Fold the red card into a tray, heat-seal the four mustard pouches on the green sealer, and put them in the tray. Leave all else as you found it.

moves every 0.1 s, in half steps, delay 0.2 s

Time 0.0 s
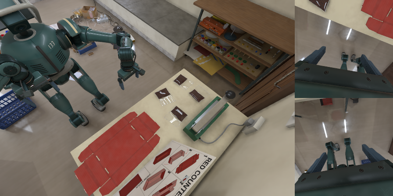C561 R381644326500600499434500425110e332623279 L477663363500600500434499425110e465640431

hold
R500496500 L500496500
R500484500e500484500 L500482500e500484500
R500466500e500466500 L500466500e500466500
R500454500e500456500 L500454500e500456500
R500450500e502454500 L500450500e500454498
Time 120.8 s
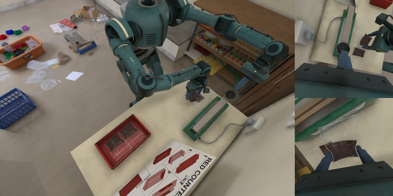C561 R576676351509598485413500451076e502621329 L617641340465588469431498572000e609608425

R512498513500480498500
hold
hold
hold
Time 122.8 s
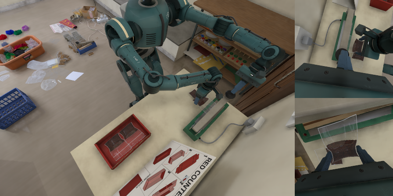C561 R587677344507599492424500436076e509622334 L612643335465588469431498572000e606609422

R506502483 L500500500
hold
R500500498
hold
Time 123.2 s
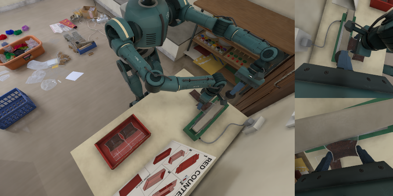C561 R590678337507599492424501435076e511622336 L611643334465588469431498572000e606609421

hold
hold
L503514503
L507530506
L512542511
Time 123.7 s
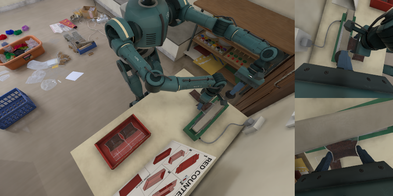C561 R590678337507599492424501436076e511622336 L611643334465588469431498572000e606609421

L514552511
R500502500 L514558511
L510556510e511522515
L509546508
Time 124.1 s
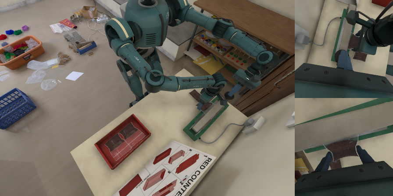C561 R590678337507599492424501436076e511622336 L613651336465588468431499573000e608613424

L505538505
L503536503
L502536502
L502538500
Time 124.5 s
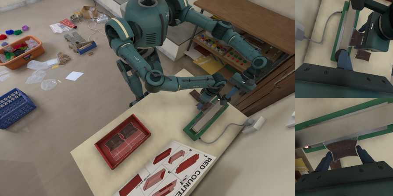C561 R590678337507599492424501436076e511622335 L615659337465588468431499572000e610617426

hold
hold
hold
hold
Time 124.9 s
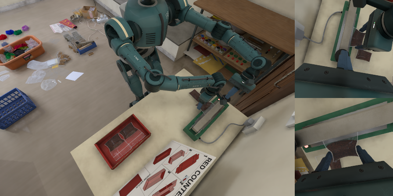C561 R590678337508599492424501436076e511622336 L615659338465588467431500573000e610618426

hold
hold
hold
hold
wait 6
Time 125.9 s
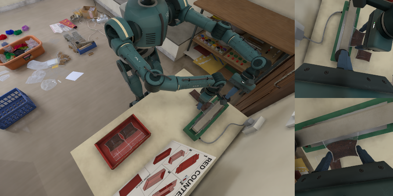C561 R590678337508599492424501436076e511622336 L615659338465588467431500573000e610618426

hold
hold
hold
hold
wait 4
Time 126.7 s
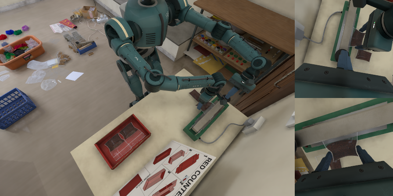C561 R590678337508599492424501435076e511622336 L615659338465588467431500573000e610618426

hold
hold
hold
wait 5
R503504497502502502494 L500514500
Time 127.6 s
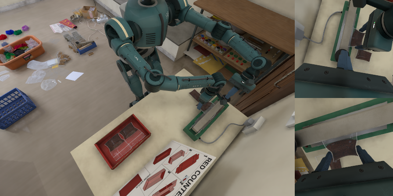C561 R590678337508599492424501435076e511622336 L615659338465588467431500573000e610618426

L498490498
R502502498500500500500 L493464494
R500498500 L488444489
L486446487
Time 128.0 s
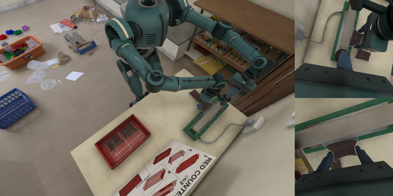C561 R590678337507600493423500436071e511622336 L614658337465588468431498573000e609617425

R498502502 L488452489
R489500512e490494492 L498462498
R477496524e481490484 L510472508
R466492534e472496480 L519480516
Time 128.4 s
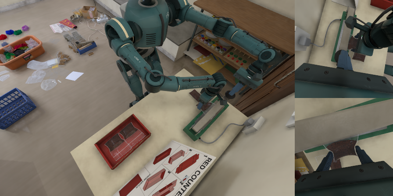C561 R590678337507599492423500436070e511622335 L611645335465588469431498573000e607611422

R455490539e464496476 L522488519
R441486535e457496472 L519494516
R430484522e444494467 L514498513
R420480499 L507498508
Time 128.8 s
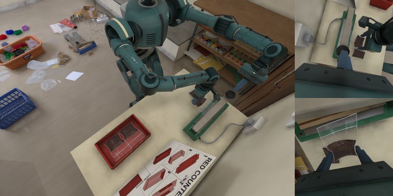C561 R581676345507599492423500436070e505620331 L616641338465588469431498572000e608608424

R412480479
R408480464 L500502500
R405484457
R402490450
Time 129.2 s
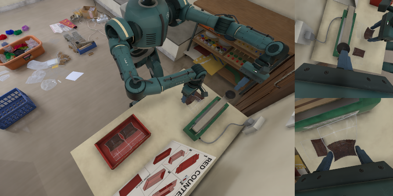C561 R564672343508599492423501436070e490619324 L617641340465588469431498572000e609608425

R400496444502500502500 L500500500
R400498440e389492495
R400500440502498502500e389490503
R400500440e396488510
